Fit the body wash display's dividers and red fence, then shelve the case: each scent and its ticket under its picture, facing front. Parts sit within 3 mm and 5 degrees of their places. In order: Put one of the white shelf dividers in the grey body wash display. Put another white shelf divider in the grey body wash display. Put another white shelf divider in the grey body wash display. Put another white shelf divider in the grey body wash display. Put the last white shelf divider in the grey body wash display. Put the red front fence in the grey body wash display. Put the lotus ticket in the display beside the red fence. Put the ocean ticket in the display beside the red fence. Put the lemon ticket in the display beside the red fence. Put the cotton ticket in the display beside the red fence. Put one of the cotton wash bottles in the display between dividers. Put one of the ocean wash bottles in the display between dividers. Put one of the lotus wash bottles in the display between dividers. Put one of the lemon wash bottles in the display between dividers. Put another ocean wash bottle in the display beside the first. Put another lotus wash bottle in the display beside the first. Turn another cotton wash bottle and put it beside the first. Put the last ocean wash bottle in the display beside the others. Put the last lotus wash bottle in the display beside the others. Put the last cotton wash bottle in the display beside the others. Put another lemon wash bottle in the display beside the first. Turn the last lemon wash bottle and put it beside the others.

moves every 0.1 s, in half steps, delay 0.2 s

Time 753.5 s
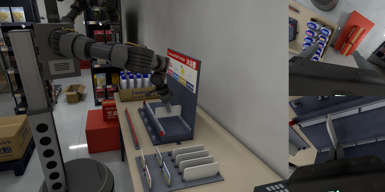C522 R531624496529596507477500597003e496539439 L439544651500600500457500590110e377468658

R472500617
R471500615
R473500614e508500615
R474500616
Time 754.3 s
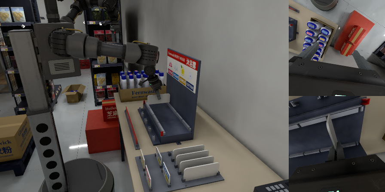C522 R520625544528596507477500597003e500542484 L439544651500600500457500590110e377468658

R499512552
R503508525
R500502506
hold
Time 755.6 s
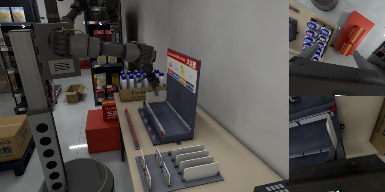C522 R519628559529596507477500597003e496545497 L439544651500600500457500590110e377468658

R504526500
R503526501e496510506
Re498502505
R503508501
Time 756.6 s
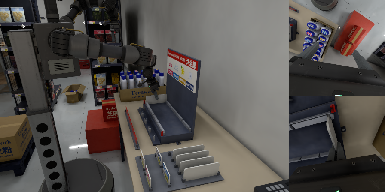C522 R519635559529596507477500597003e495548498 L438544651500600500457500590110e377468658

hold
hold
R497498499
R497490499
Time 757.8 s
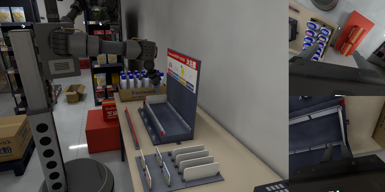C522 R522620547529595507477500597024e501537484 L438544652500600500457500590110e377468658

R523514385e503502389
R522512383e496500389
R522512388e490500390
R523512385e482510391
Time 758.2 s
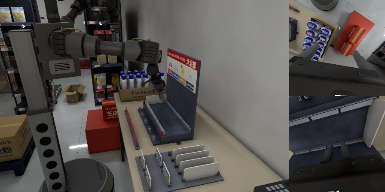C522 R527623523529596507477500597024e501537461 L439544651500600500457500590110e377468658

R523512385
R523512385
R521512386
R521512386
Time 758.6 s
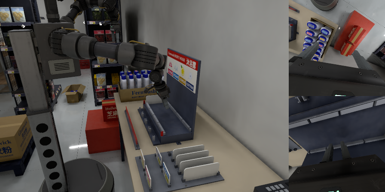C522 R531625500529596507477500597024e497538440 L439544651500600500457500590110e377468658

R523512385
R523512385e460494423
R524512387e461488430
R524510387
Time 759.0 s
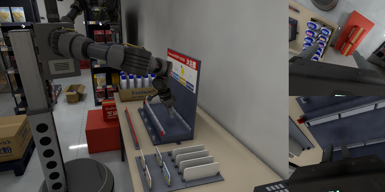C522 R535628476529596507477500597024e489538422 L439544651500600500457500590110e377468658

R521510386
R522512383
R523512385
R522512388
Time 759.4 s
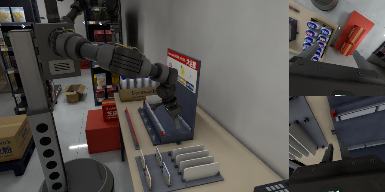C522 R540630453529596507477500597024e480537410 L439544651500600500457500590110e377468658

R520510395
R517508409
R514506432
R510504459
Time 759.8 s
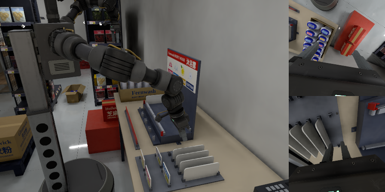C522 R544633432529596507477500597024e475537404 L439544651500600500457500590110e377468658

R503502481
hold
hold
hold
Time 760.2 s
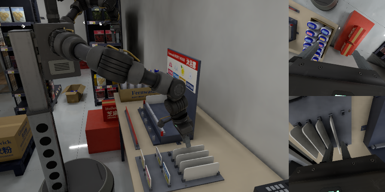C522 R545633426529596507477500597024e474537403 L439544651500600500457500590110e377468658

hold
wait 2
R504512500
R509526501e516504517
R513544501e521514526
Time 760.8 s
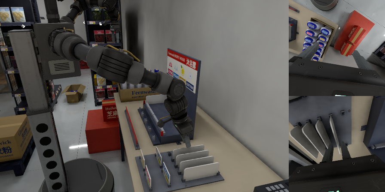C522 R545634426529596507477500597024e474537403 L439544651500600500457500590110e377468658

R516550502e519528527
R512550504e517530526
R510536503
R504518500
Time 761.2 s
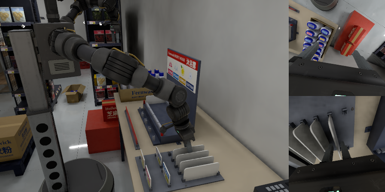C522 R548643427528596507477500597024e478542409 L439545651500600500457500590110e377468658

R500506500
hold
R500498500500500500476
hold
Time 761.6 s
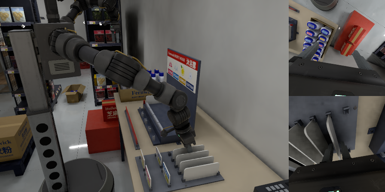C522 R549646427529596507477500597024e479543410 L439544651500600500457500590110e377468658

hold
R500500500
hold
hold
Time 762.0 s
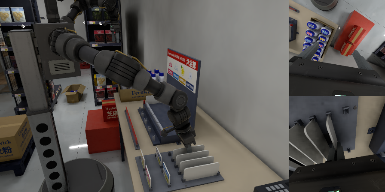C522 R549646427529596507477500597003e479543410 L439544651500600500457500590110e377468658

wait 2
R500484500
R499462503
R496432512
R489414526
R479418556
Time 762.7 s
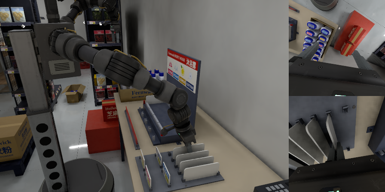C522 R549641427529596507477500597003e478539408 L439544651500600500457500590110e377468658

R471438583
R468464603
R469480611e527492530
R471492615
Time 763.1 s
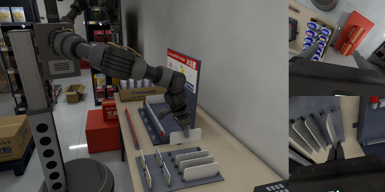C522 R544626442529595507478500597003e477534406 L439544651500600500457500590110e377468658

R472498613
R471500615
R473500614
R474500616
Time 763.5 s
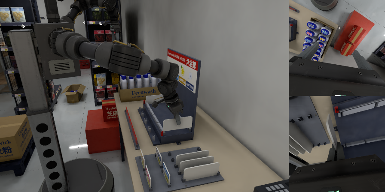C522 R539625463529596507477500597003e485535415 L439544651500600500457500590110e377468658

R473502614e543506580
R473500614e541504587
R475500614e538506588
R472500613e534508594
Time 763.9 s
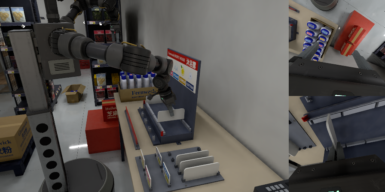C522 R533625486529596507477500597003e493537431 L439544651500600500457500590110e377468658

R473500614
R473500614
R473502614
R476504613
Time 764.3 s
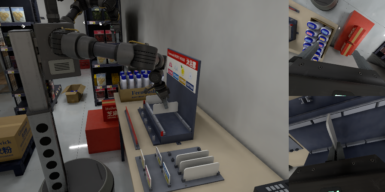C522 R528625509529596507477500597003e500539451 L439544651500600500457500590110e377468658

R482508606e506506605
R492510581
R499510552
R501508523
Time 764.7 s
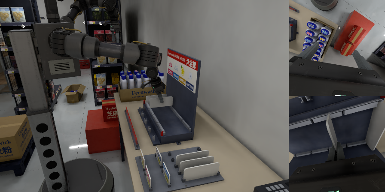C522 R524626531528596506477500597003e501540471 L439544651500600500457500590110e377468658

hold
hold
hold
hold
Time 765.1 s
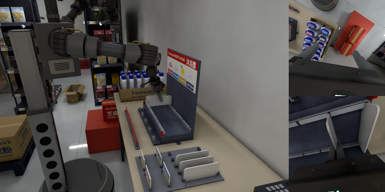C522 R525628536529596507477500597003e501541474 L439544651500600500457500590110e377468658

R501500502
hold
hold
hold
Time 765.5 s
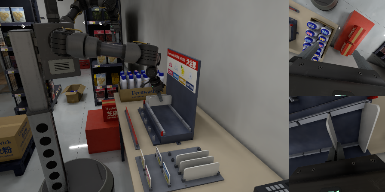C522 R525628536529596507477500597003e501541475 L439544651500600500457500590110e377468658

R502508499
R504516500
R504524500
R503524501
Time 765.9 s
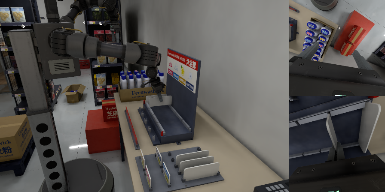C522 R525629536528596507477500597003e501542475 L439544651500600500457500590110e377468658

R504528499
R504526500
R504516500
R503506501
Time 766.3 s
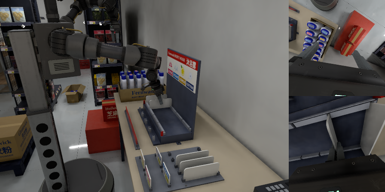C522 R525634536529596507477500597003e500546475 L439544651500600500457500590110e377468658

hold
hold
R504504499500500500513
hold
hold
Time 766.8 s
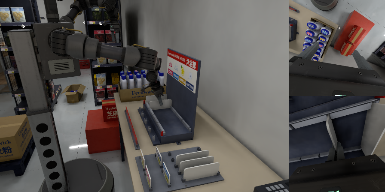C522 R525635536529596507477500597003e500546475 L439544651500600500457500590110e377468658

R500502500
R498490501
R498474501
R500448496
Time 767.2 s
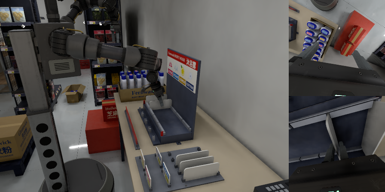C522 R526635536529596507478500597016e500546475 L439544651500600500457500590110e377468658

R503422490
R508424467500500500508e510450459
R514458428e505466427
R518494396e498486404
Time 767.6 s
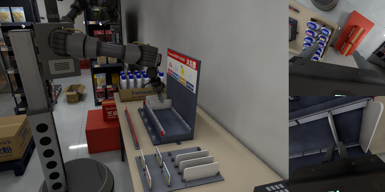C522 R526623535529595507477500597016e502538471 L439544651500600500457500590110e377468658

R522510383
R523514385
R523514385
R522512388
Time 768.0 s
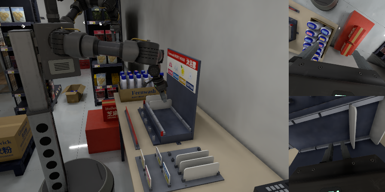C522 R529622515529596507477500597024e500537451 L439544651500600500457500590110e377468658

R521512386
R522514388e466494410
R521514386e463490414
R524512387
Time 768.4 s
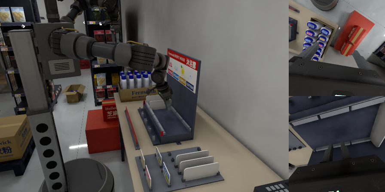C522 R534624492529596507477500597024e493537431 L439544651500600500457500590110e377468658

R521512386
R522512388
R522514388
R522514388
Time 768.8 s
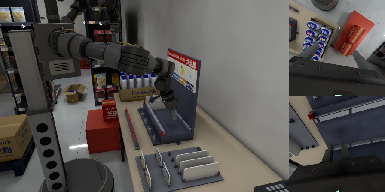C522 R538627469528596507477500597024e485536416 L439544651500600500457500590110e377469658

R521514386
R521512386e470492463
R521512386
R522510390
